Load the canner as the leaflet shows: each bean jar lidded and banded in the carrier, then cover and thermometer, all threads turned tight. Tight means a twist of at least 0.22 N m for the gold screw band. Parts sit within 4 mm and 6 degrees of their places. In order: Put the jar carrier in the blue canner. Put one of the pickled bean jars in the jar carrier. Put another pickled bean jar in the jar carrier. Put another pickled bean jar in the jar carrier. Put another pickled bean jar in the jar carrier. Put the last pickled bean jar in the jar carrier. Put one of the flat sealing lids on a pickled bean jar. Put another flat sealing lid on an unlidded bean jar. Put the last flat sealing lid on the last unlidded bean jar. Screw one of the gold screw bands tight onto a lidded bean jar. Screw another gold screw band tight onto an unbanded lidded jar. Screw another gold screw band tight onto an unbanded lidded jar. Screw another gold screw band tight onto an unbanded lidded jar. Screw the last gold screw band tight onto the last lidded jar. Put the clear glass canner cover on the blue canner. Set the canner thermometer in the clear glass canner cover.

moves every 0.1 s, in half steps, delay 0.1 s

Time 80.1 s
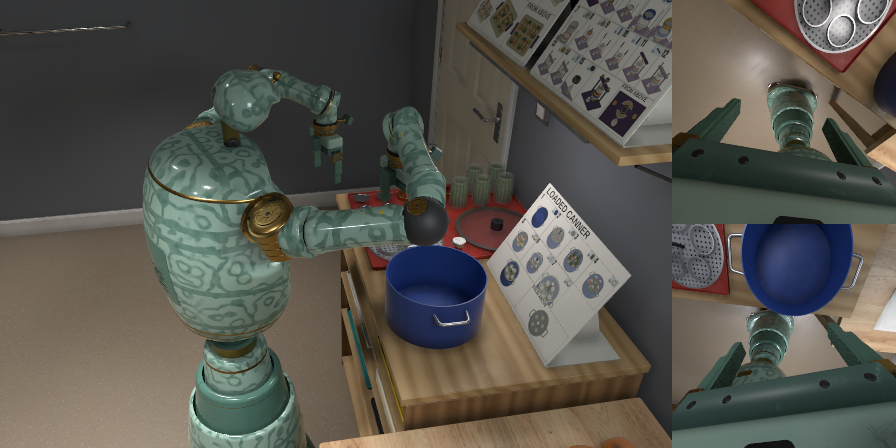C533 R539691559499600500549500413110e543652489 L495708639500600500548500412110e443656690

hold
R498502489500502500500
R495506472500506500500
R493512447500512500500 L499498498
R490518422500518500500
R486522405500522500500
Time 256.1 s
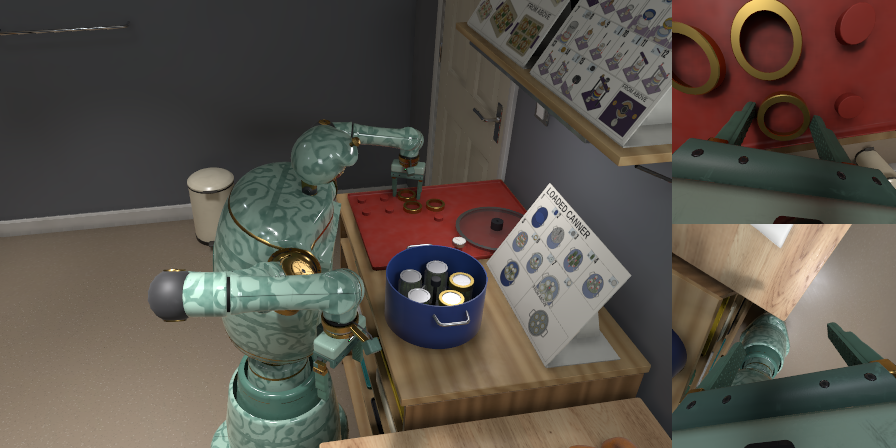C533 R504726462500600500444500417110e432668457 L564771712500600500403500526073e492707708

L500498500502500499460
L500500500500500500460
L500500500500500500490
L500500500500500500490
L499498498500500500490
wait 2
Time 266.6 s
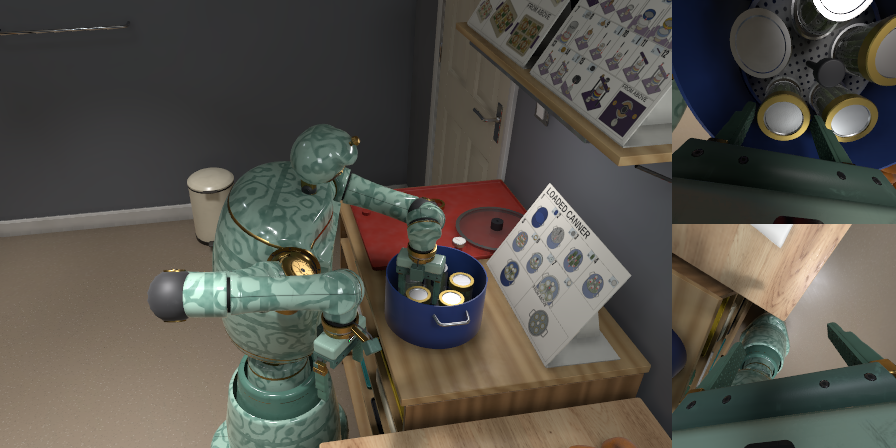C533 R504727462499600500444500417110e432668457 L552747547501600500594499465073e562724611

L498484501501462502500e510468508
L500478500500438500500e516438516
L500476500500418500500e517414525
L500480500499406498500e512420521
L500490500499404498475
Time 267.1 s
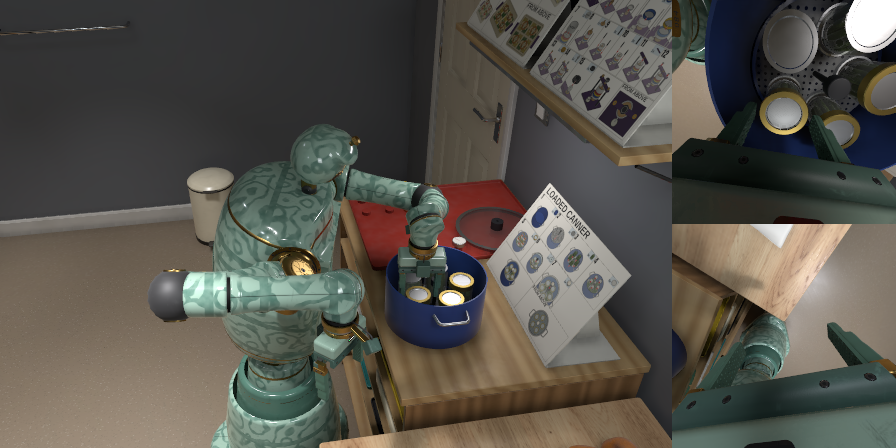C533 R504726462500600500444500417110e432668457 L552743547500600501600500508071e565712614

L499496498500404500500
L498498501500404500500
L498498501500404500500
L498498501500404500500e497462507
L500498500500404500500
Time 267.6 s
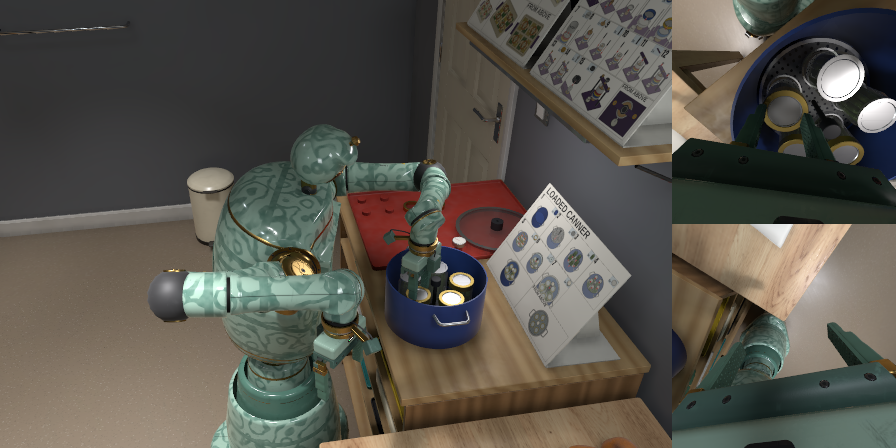C533 R504726462500600500444500417110e432668457 L552742547500600500554500584046e566697618

L500498500500402500500
L500498500500404500500
L499498498500404500500
L499500498500404500500
L498506501500404500500
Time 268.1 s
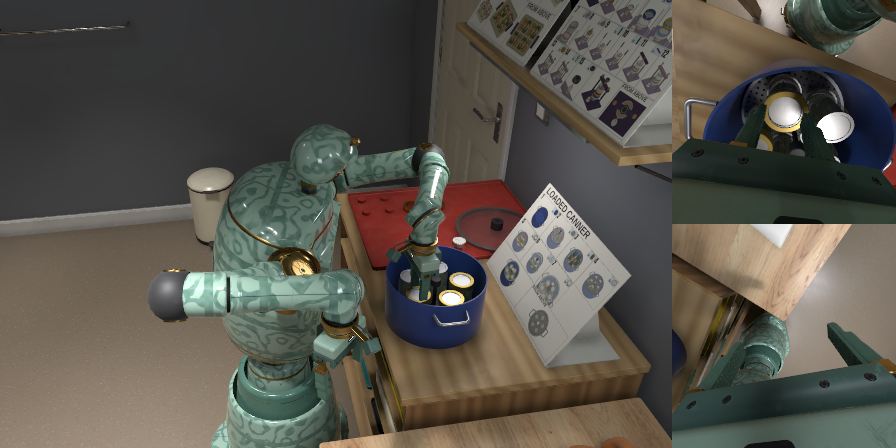C533 R504726462499600500444500417110e432668457 L552742547500600500466500594046e564685619

L498508501500410500500
L500508500500420500500
L499504498500446500500
L498502501501476502500
L498502501
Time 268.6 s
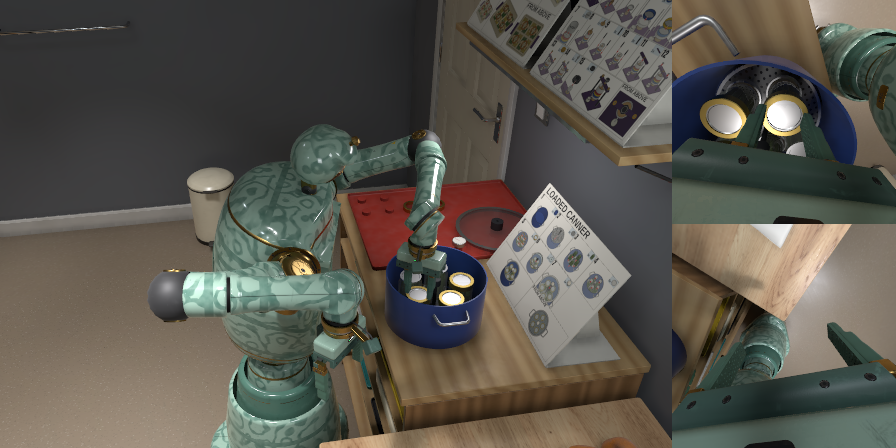C533 R504726462500600500444500417110e432668457 L552744547500600500410500544046e561676618

L500502500500500500500
hold
hold
L498506501
L498510501
L499516503501512502500
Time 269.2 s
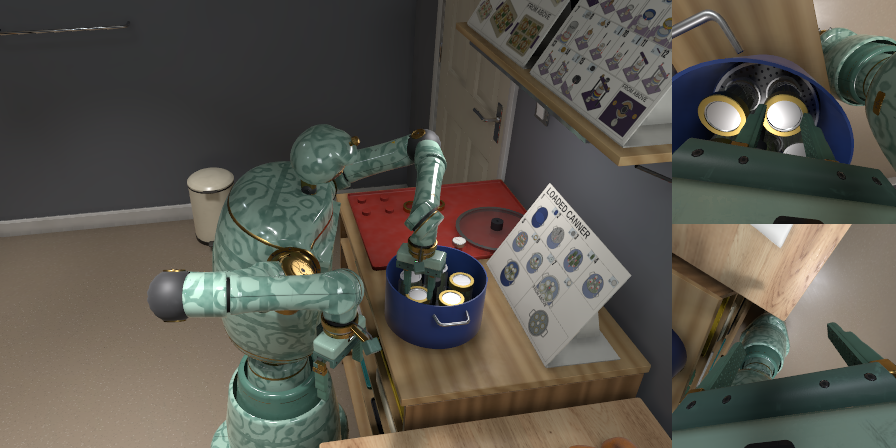C533 R504726462500600500444500417110e432668457 L552744547500600500409500541046e560676618

L499522503501526502500
L499526503500552500500
L499528503501580502500
L501530502501594502500
L502530503500600500500
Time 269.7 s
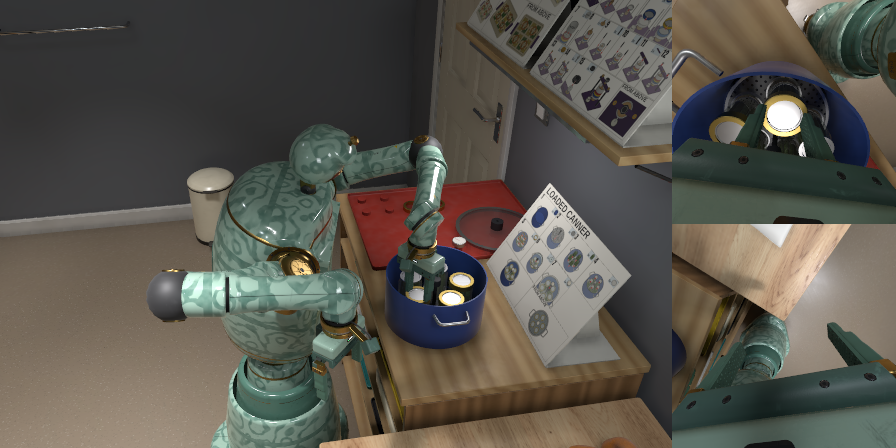C533 R503726462500600500444500417110e432668457 L552744546500600500437500577046e562681618

L504528502500600500500
L504530502500600500500
L506530501500598500500
L504528502500598500500
L506528501500600500500
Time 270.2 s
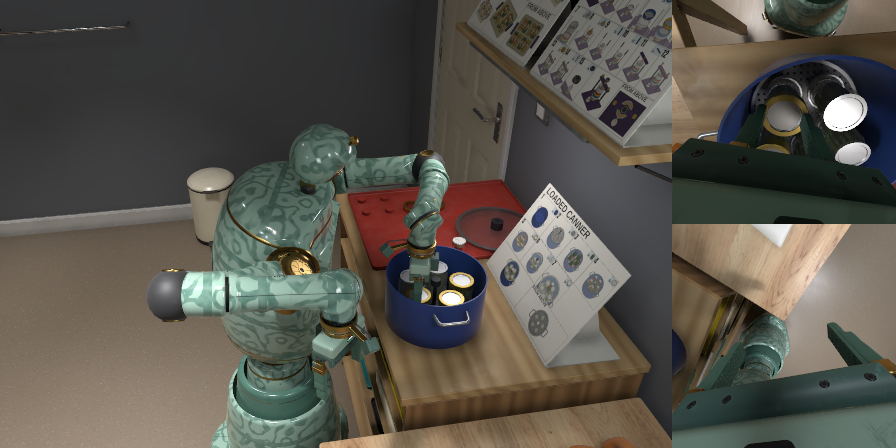C533 R503726463500600500444500417110e432668457 L551744547500600500523500597046e565692618

L504528499501600502500
L504530499499600503500
L504530499498600501500
L502530499500600500500
L502528499501600502500
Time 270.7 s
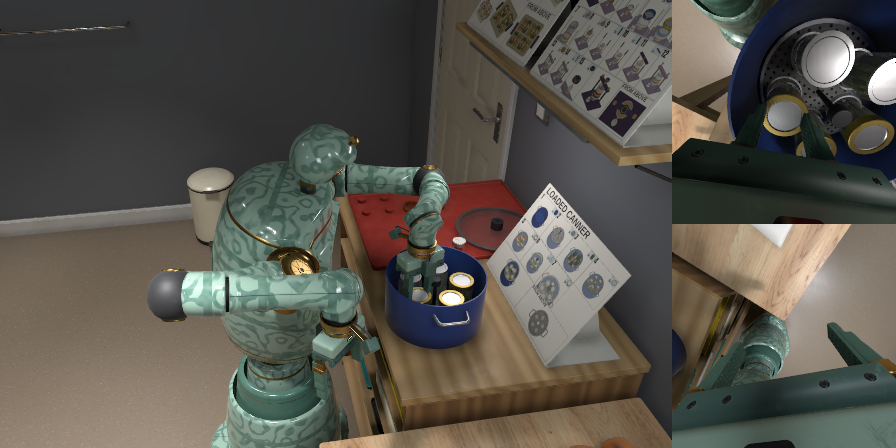C533 R503726463500600500444500417110e432668457 L552744547501600500591499541046e566703617

L501528497499594503500
L501530497499582503500
L501530497499570503500
L501530497499554503500
L499530496501538502500
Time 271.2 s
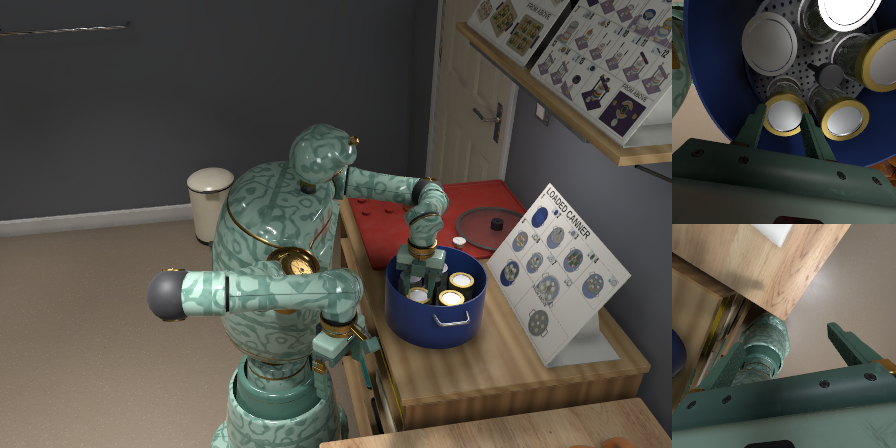C533 R503726463500600500444500417110e432668457 L552744547501600500595499468046e566711615

L498530497501524502500
L498532497499518503500
L498530497499518503500
L498530497501518502500
L498530497501518502500
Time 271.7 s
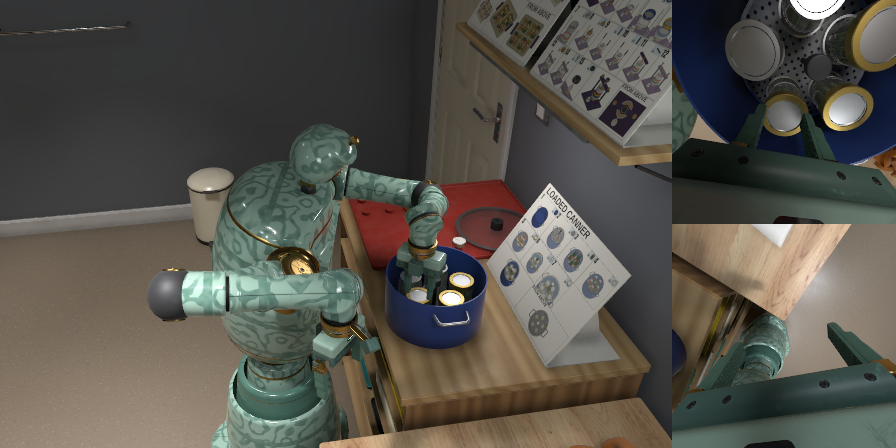C533 R504726463500600500444500417110e432668457 L552744547501600500587499450046e565713614

L498530497499518503500
L498530497499516503500
L498530497501516502500
L498530497501518502500
L498530497499518503500
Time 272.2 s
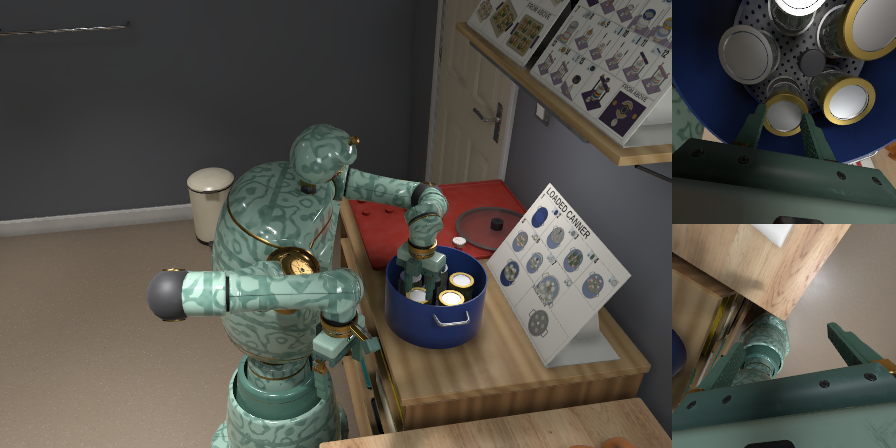C533 R504726463500600500444500417110e432668457 L552744547501600500581499441046e565714614

L498532497499518503500
L498532497501514502500
hold
hold
L501496497
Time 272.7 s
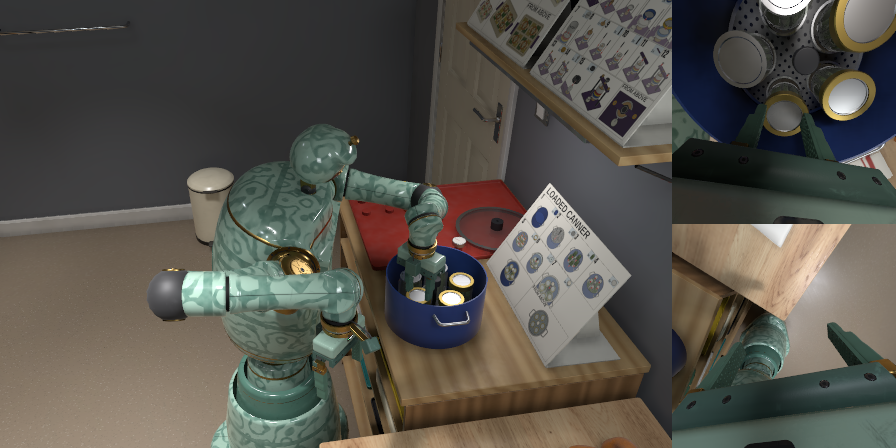C533 R504726463500600500444500417110e432668457 L552744547501600500576499435046e565715614

L499484498501504504527e503472505
L500452510499498503500
L504424531498486501500
L516440566498464501500
L525476601501442502500
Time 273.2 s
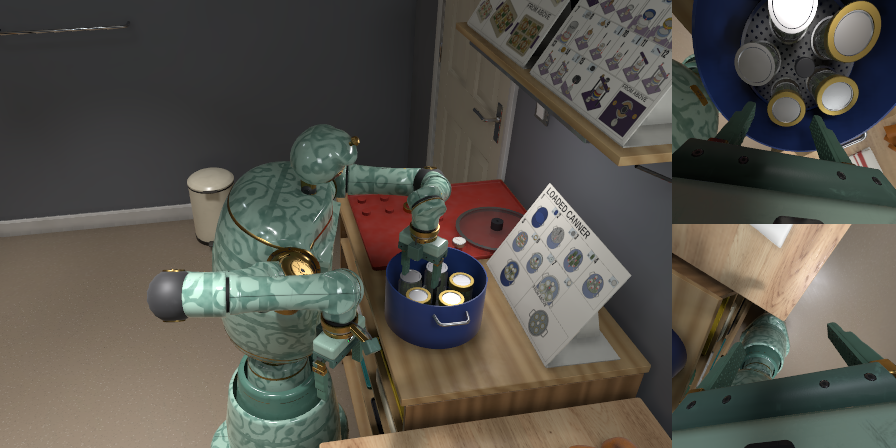C533 R504726462500600500444500417110e432668457 L553733551500600500580500440073e566703617

L532494621503432501500
L530498622503432501500
L528500626501430502500
L528500623501432502500
L529502625503430501500e451494620
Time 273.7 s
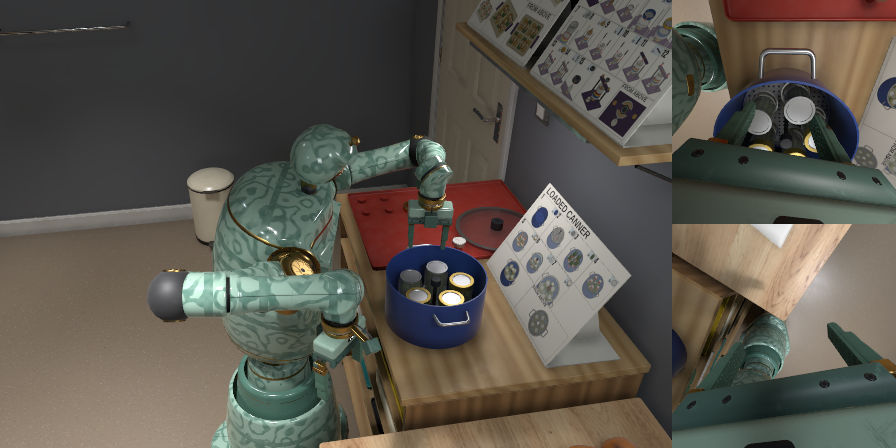C533 R504726462500600500444500417110e432668457 L561731584499600500600501500073e564695651

L529502625503430501500e443498611
L528504623503432501500e436500602
L529508625503430501500
L528514623503430501500
L528518623504430499500
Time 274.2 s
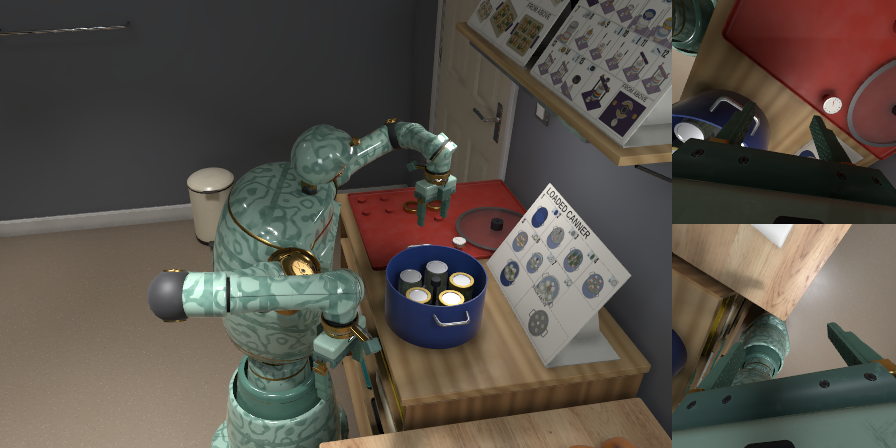C533 R504726462500600500444500417110e432668457 L570733617498600499579502561073e547695681

L529518625504430499500
L528518623503432501500
L528520623503432501500
L529520625504430499500
L528522626504430499500
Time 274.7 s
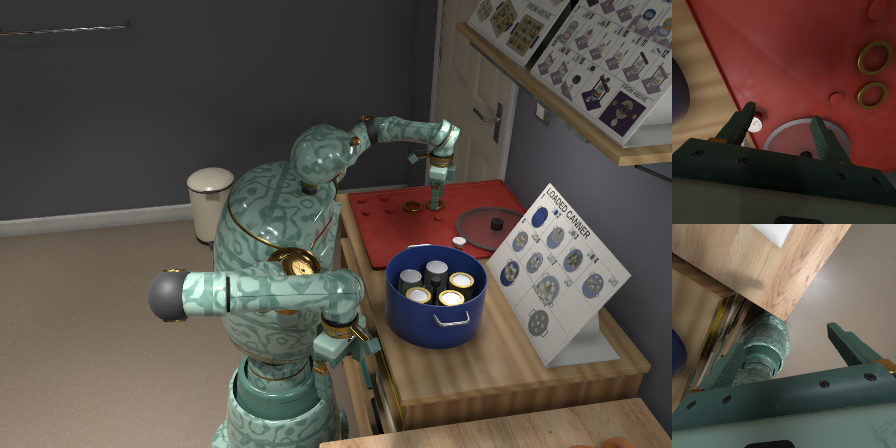C533 R504726462500600500444500417110e432668457 L578738650498600499525501597073e528699697

L527520625503432501500
L528520623503430501500
L527522622504430499500
L523534612504436499500
L519548599504446499500
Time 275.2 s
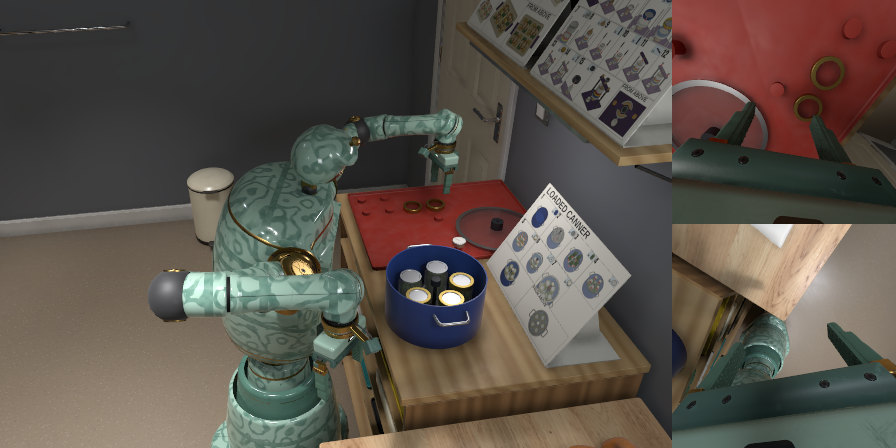C533 R504726462500600500444500417110e432668457 L587743682498600499462500592073e519702702

L513568569504464499500
L506580537502480499500
L501572516
L499552506503498498500
L499528503
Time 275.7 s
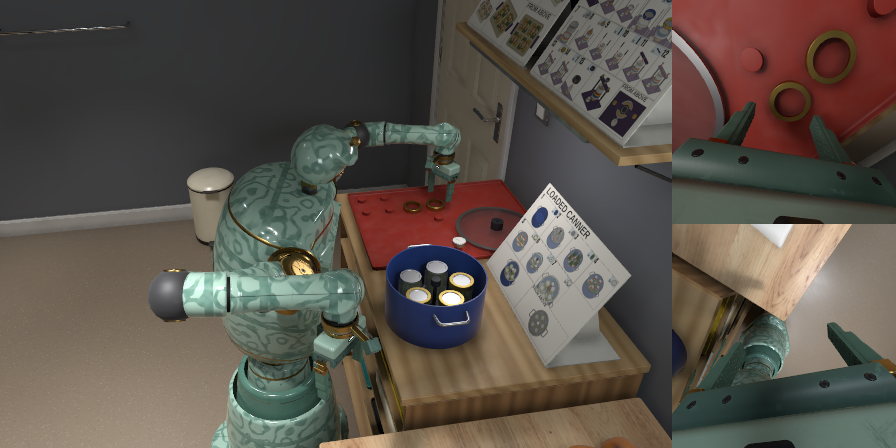C533 R504726462500600500444500417110e432668457 L589761695498600499441499581073e518706703

hold
L500500500500500500500
hold
L497498499
L488500501500502500500
L481500501
L484500501499502498500
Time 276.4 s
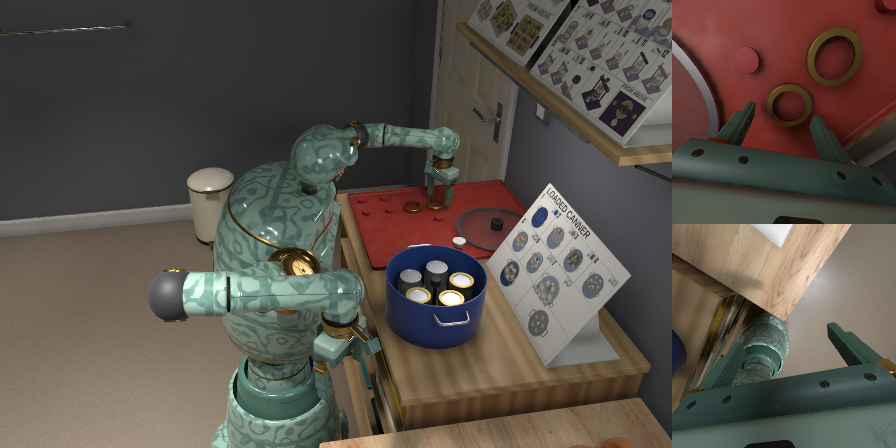C533 R504726462499600500444500417110e432668457 L588764695499600500441499581073e517707703

hold
hold
hold
hold
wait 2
L498500501
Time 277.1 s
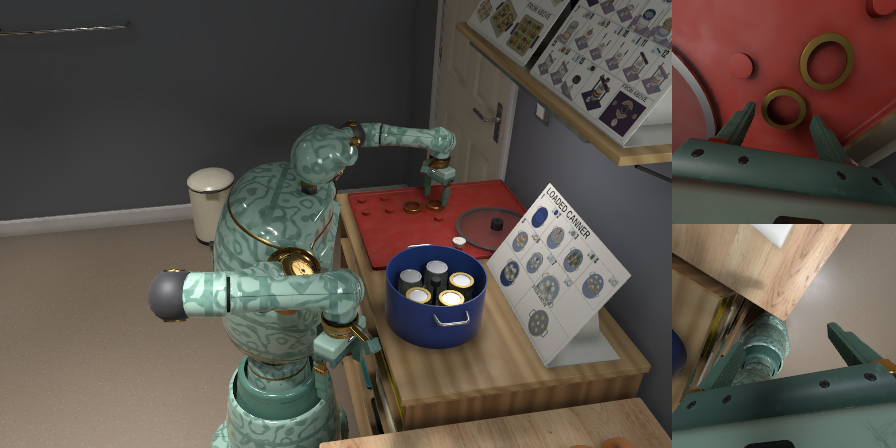C533 R504726462499600500444500417110e432668457 L586764695499600500442500581073e514707704

hold
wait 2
L500508500
L501516502500502500500
L501520502
L500520500
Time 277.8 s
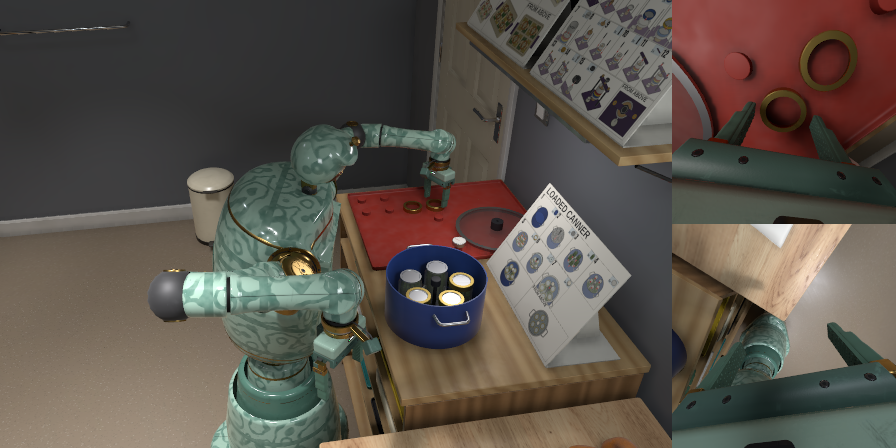C533 R504726462499600500444500417110e432668457 L587766695499600500443500582073e515707704

L499520498
L500518500
L500510500502500499500
hold
hold
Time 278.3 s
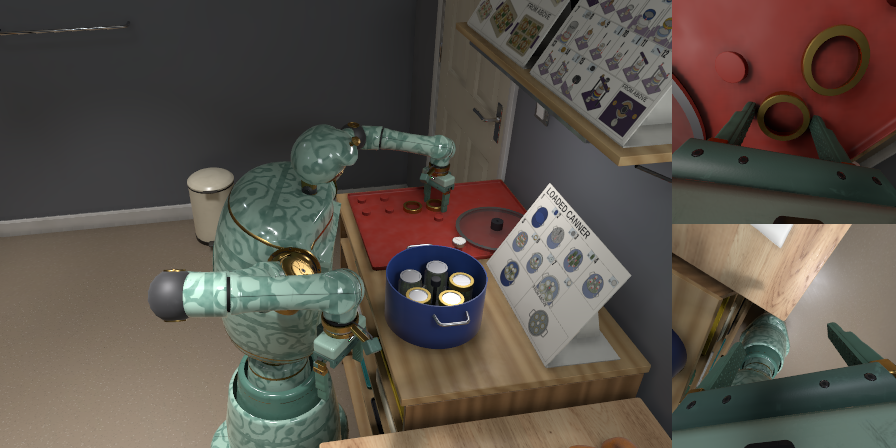C533 R504726462499600500444500417110e432668457 L587771695499600500443499582073e515708704

L498498501500500500460
L498500501500500500460
L500500500500500500460
L500498500500500500490
L500498500500500500490
L500500500500500500490
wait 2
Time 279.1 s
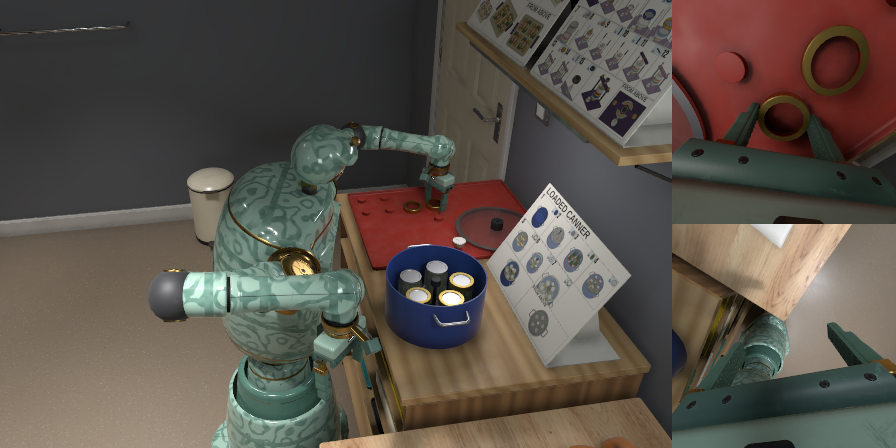C533 R504726462499600500444500417110e432668457 L587771695499600500443499582063e515708704

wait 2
L499480498
L499456498
L498430494500496500500
L498412482498486501500e503478501
L493422451498464501500
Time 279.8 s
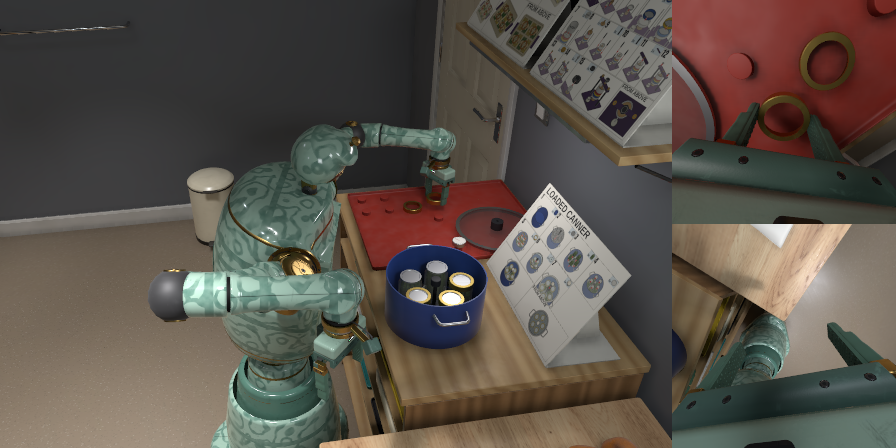C533 R504726462499600500444500417110e432668457 L586762695500600500442500581063e514707704

L489442423501444502500
L486462405501432502500
L486472401501426502500
L485476396499422503500
L485476396498422501500
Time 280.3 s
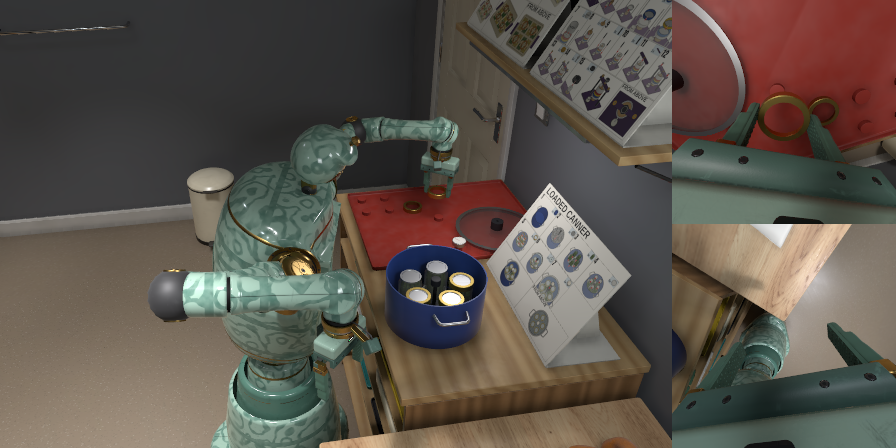C533 R504727462499600500444500417110e432668457 L583747675500600501409500541063e517703703

L485474396500424500500
L484476395500424500500e541470479
L484476395498424501500
L484474398498424501500
L482474396498422501500
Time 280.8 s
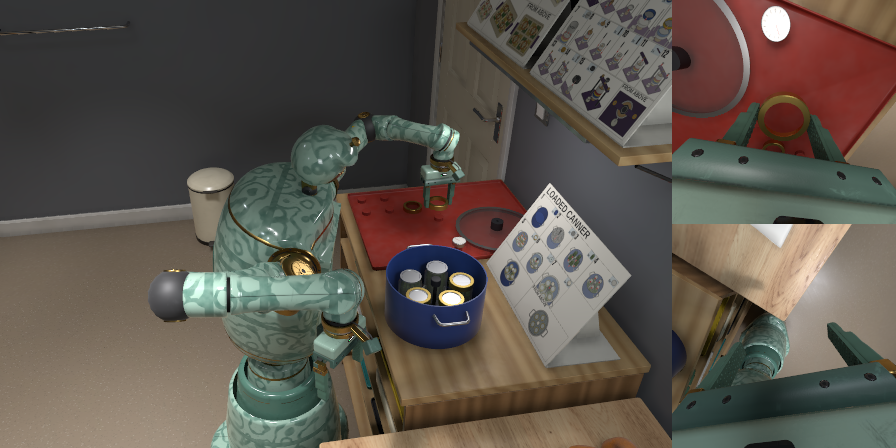C533 R504727462499600500444500417110e432668457 L579740647500600501405500470063e528696697

L484476395498422501500
L484476395500424500500
L483476393500424500500
L482478396498424501500
L482482396498422501500
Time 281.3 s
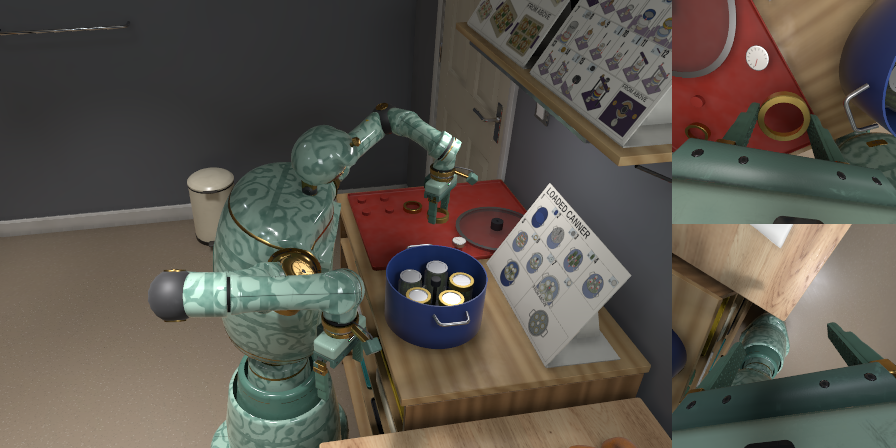C533 R504727462499600500444500417110e432668457 L574734619500600501449501414063e541683683

L483488393498422501500
L483494393500424500500
L483498393500424500500
L484502395499424498500
L486516412497436499500
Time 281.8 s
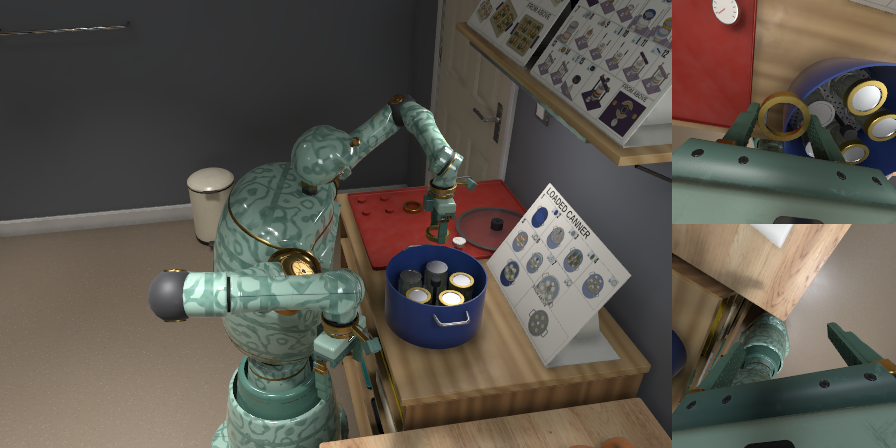C533 R504727462499600500444500417110e432668457 L569732591499600501519502402063e550667660

L489532435497452499500
L492542464499474498500
L495542486
L499526498
hold
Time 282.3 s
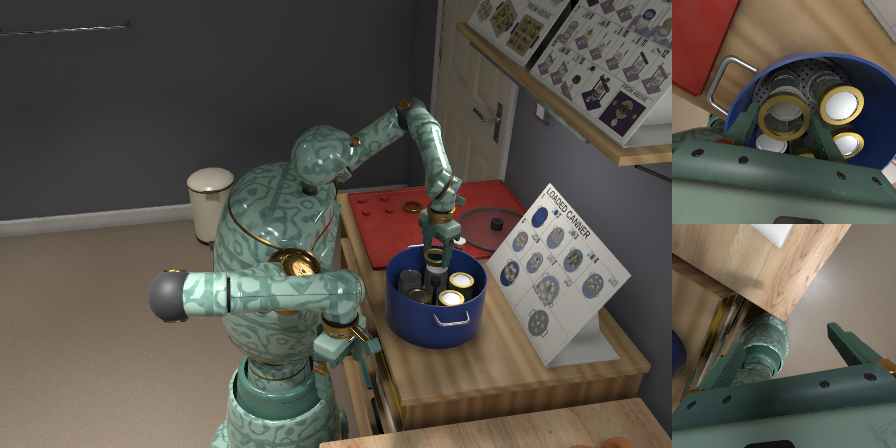C533 R504727462499600500444500417110e432668457 L567740576500600501553501415063e554664645

hold
hold
L502500499
L506502501
L506506501
L503508501
